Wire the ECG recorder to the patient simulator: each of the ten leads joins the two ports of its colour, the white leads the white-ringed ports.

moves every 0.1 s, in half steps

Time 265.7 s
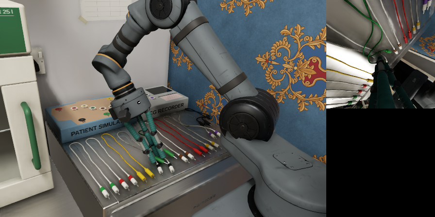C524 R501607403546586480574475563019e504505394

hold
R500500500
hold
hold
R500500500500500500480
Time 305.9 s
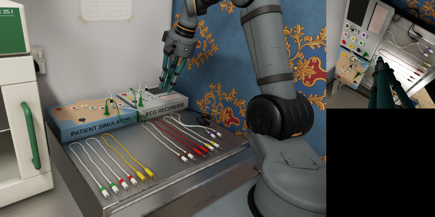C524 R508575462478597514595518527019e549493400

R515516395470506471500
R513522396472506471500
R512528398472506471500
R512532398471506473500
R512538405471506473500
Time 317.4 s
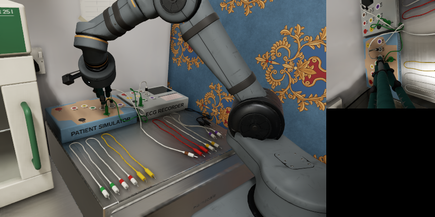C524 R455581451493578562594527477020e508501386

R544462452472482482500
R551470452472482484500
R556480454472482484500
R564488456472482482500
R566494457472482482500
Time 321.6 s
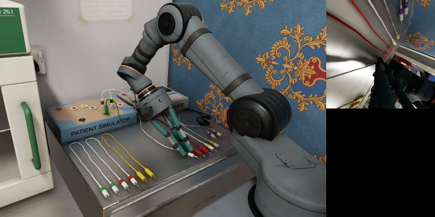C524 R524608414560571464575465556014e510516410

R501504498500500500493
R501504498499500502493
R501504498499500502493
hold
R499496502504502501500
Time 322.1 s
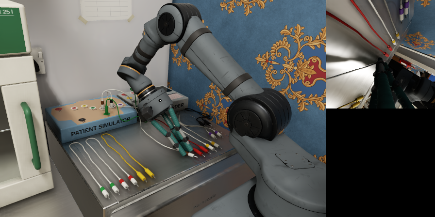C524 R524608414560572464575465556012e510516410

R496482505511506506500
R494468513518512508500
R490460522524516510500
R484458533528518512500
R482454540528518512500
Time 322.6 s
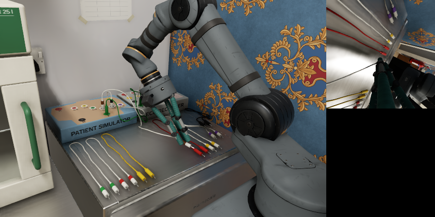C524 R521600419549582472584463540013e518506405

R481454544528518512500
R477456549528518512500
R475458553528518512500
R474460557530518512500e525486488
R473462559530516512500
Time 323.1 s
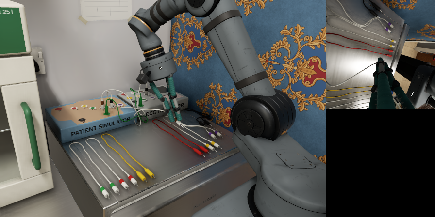C524 R515587433535593488593466514013e526499401

R475462559530516512500
R472462562528518512500
R471464566528518512500
R470466568530516512500
R469466570530516512500
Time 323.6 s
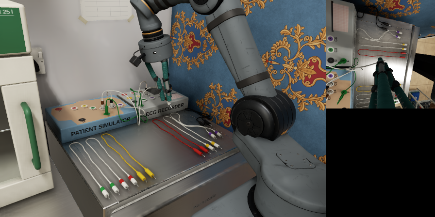C524 R507577450524597509597477490013e528497400

R468466574530518512500
R467470577530518512500
R466472581531516513500
R463474582531516513500
R461476588531518513500
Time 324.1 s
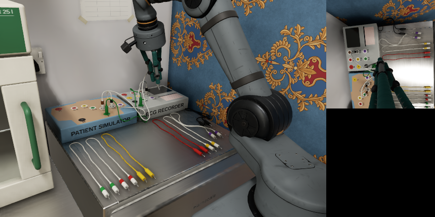C524 R498568472517593532595494469013e523500403

R460482592530518512500
R458490596530516512500
R458500598530516512500
R458514596530516512500
R460536590530514512500
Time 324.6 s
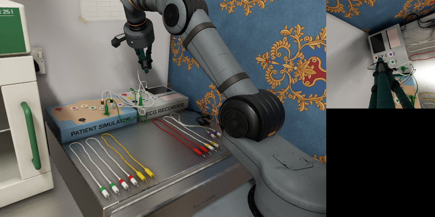C524 R488567497514584552587514454013e513512413

R468552576530514510500e486554523
R477560553528514510500
R487558531524512510500
R493552514520510509500
R496540505513506506500
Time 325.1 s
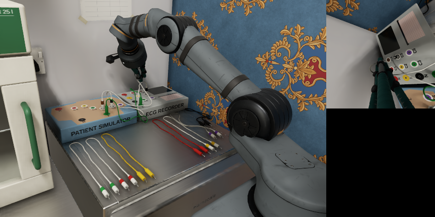C524 R482581510515571569579533448013e510524416

R500526500505502504500
R501516498
hold
R501504498
hold
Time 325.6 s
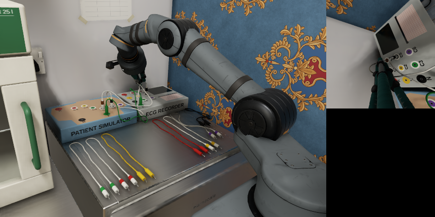C524 R482585510515570570578536448013e511525416

hold
hold
R498508499501500498500
R498516499
R498518499501500498500
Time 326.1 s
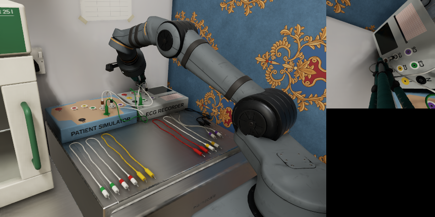C524 R482588510515569570578535448013e510526416

R500514500
R500512500
R501514498
R503512499500500500500
hold
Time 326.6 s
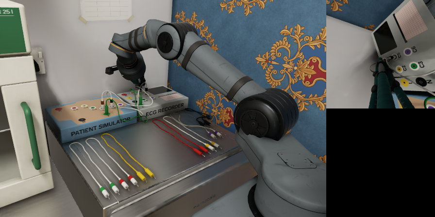C524 R482590510515568572578536449013e510527416

hold
R503518499
R503526499
R503528499
R500530500
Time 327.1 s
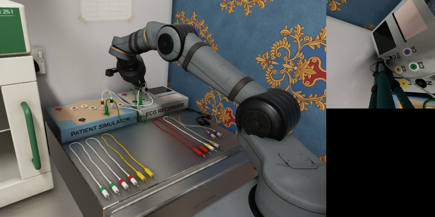C524 R482591510515567573578537450013e510528416

R502530501
R506524500
R504524501
R504522501
R502512501
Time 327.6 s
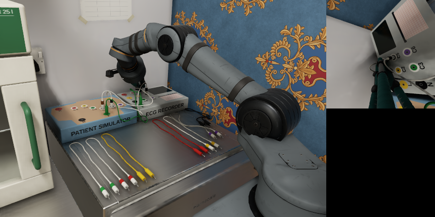C524 R482592510515567572578537450013e510529416

R503504499
R503502499
hold
hold
R503502499498500499510
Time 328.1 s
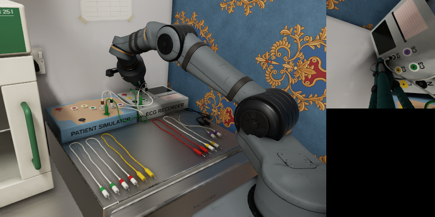C524 R482592510515569571578536449013e510528417

R503502499498500499507
hold
hold
R498492493498500499500
R496476480496500499500
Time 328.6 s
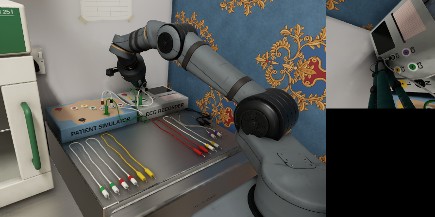C524 R482591509515570570578535449020e510527416

R494458458491494497500
R494448432479488495500
R498448415468484493500
R497456404467482493500
R498466396465482492500
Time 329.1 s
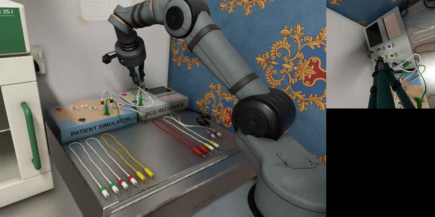C524 R481578488510583554587519454020e514512408

R502476391465484492500
R504484389465484492500
R505490387465482492500
R509498389465482492500
R510504385465484490500
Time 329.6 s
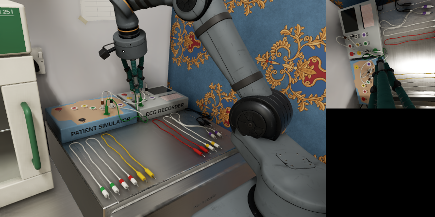C524 R482575458509595528594501466020e519501399

R510508385465484490500
R510512385463482491500
R511516388465482492500
R513520390465482492500
R513524390465482492500
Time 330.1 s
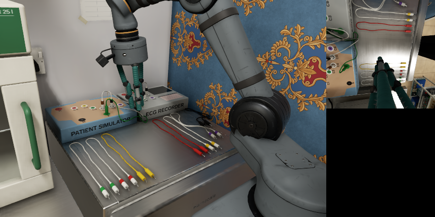C524 R485579427514599500598486485020e521497393

R515530391465484492500e498506495
R516536393465484492500
R517542402465482492500
R515544414465482492500
R514542435465482492500
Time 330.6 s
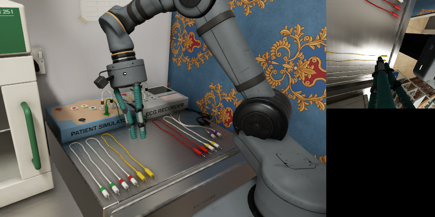C524 R489589401524593472597478508020e518499392

R513536458470486494500
R508528477482492496500
R504516489490496499500
R501506496
R500502500500500500500
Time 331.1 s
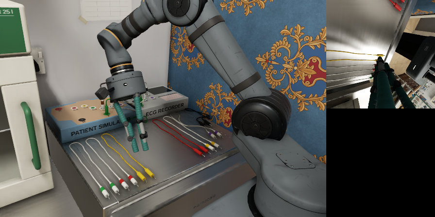C524 R490595396528588462596477517020e513504396

hold
hold
hold
R506516494492500493500
R513530486482502485500
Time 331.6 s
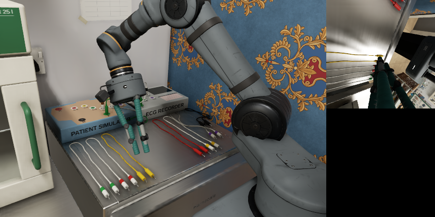C524 R491597395531585458595474518020e512505396

R514538484476502483500
R516538484476502483500
R515536486480502485500
R510532491487502489500
R505524493
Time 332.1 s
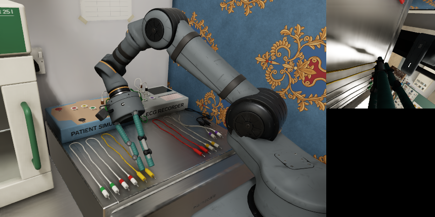C524 R495607391541572443591465522020e502518405

R501518496
hold
R502504501500500500500
hold
hold
R502504501500500500490
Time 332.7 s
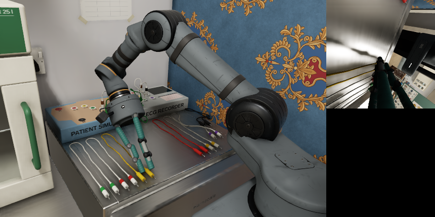C524 R495608391541572443591465522020e502520405

R502504501500500500490
R500504500500500500490
R502504501502500501483
hold
hold
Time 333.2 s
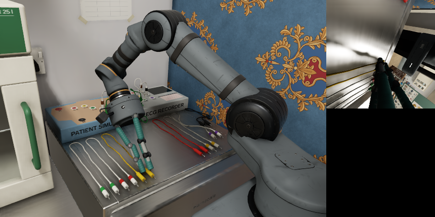C524 R495608391540572443591466521013e502520405

hold
hold
R500492506504500501500
R499472516513500506500
R493452532521502512500
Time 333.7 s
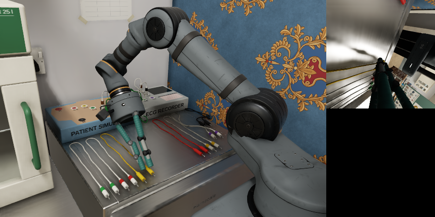C524 R494605393539575446592467520012e504516404

R489438549527504514500
R485432567530506517500
R482434576530506517500
R483438581531504515500
R479442584531504515500
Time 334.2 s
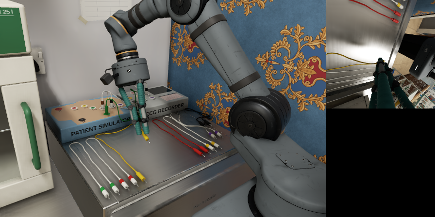C524 R490586413522593472598479506012e518501398

R479448586531504515500
R479450590533504516500
R480452595532504517500
R480458595532504517500e521496505
R477462598532504517500
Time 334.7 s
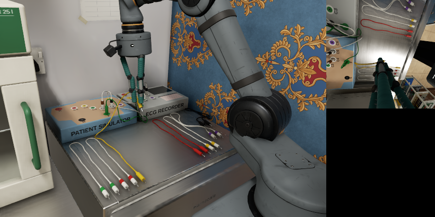C524 R485574436508600497600492498012e522499399

R479466598532506517500
R475470602534506518500
R477476604534504518500
R477484604534504518500
R476496606534504518500
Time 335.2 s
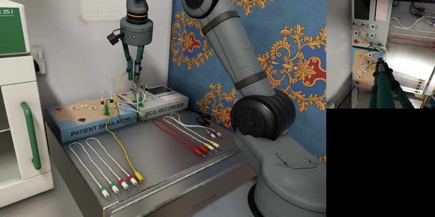C524 R479566464493596527599509493012e524500402

R477514604534504518500
R477536596535504521500
R484552577535504521500e529518508
R489560551534504518500
R492558529532504517500
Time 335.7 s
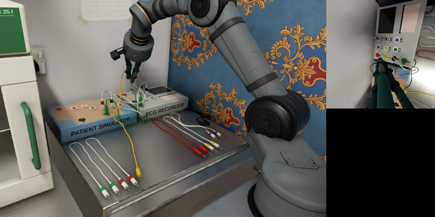C524 R475576488481581556596527494012e529505405

R494552511528502518500
R494540498519500513500
R496528494
R497518497
R499512497
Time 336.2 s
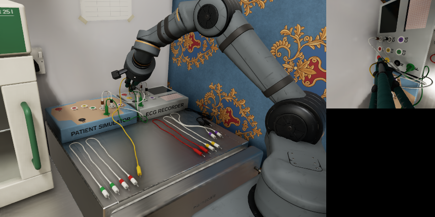C524 R474585489475570567593536497012e532510404

hold
hold
hold
hold
R499506502502500501500
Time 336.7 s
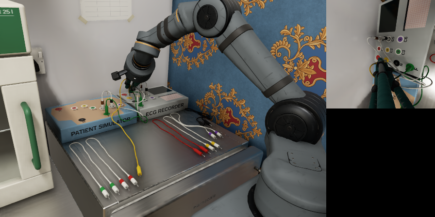C524 R474586489475570567593536497012e532510404

R499512502504500499500
R499514502
R500512500
R498512499
R500512500
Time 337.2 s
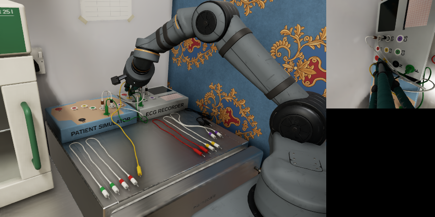C524 R473589489475568569593536498012e531513404

hold
hold
R502506501
hold
hold
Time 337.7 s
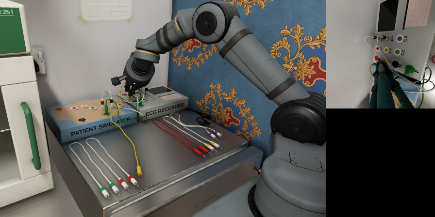C524 R473589489475568569593536499012e531514404

R502516501
R503526499
R501528498
R501528498
R502528501
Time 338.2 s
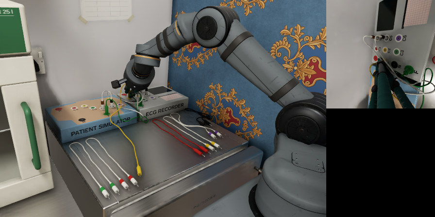C524 R473592489475567570593536499012e531516404

R505526504
hold
R501520503
R502510501
R502500501
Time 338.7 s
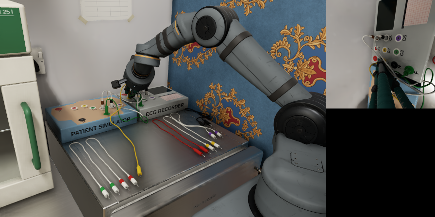C524 R473592489475568569593536499012e531516404

R503498499
hold
hold
R503498499500500500510
R503498499500500500508
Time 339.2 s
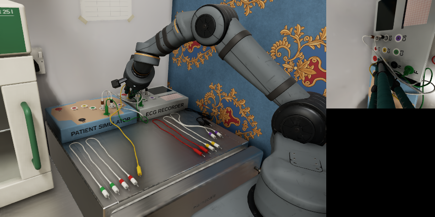C524 R473591489475568568593536498017e531515404

hold
hold
R501498498
R505484487498502499500
R510466472492502497500
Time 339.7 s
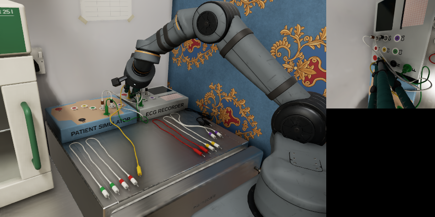C524 R474589487476570568594535497020e532513403

R516452455481502493500
R517450438470504490500
R517454421465504490500
R515462408463504489500
R517470402463504489500
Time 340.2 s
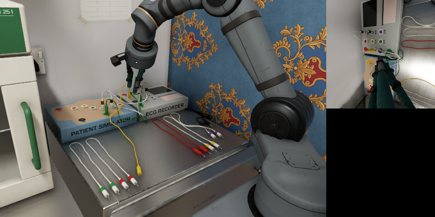C524 R479577467484587546596525486020e534498397

R514480399462504489500
R514490399462504489500
R514498399463504489500
R514506397463506489500
R513512396462506489500
